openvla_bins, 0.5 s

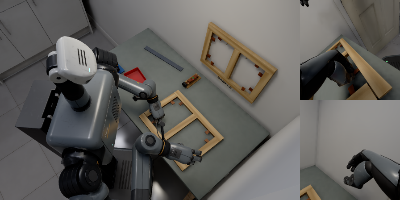R 183 219 939, 58 22 79, 74 27 -62, 25, tips 17 26 123, 25 67 124, 6 68 124, -13 40 67. L 33 116 1312, 3 52 85, -49 -74 47, 2, tips 17 -37 122, 24 -54 123, 6 -57 124, -14 -43 56. Base. Camera 1226, -5 -49 -87

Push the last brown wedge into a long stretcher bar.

128 128 128 128 128 128 67 128 128 128 128 128 128 128 128 128 128 128 128 125 131 128 129 129 126 0 128 128 128 128 128 128 128 128 128 128 128 128 128 128 128
